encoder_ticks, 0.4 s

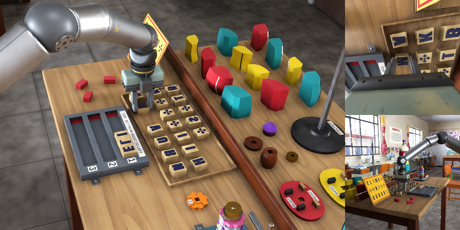R joints -7 53 29 77 -27 57 -48, 611 258 808, 0 0 -100, 100 -1 0, 35. Torso joints 446. Base. Camera 277 -789 1643, 30 73 -62, 94 -34 5
1965,2650,2375,2923,1739,2695,1501,35,446,0,0,2048

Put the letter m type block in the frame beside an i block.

1989,2579,2388,2975,1755,2708,1497,26,446,0,0,2048
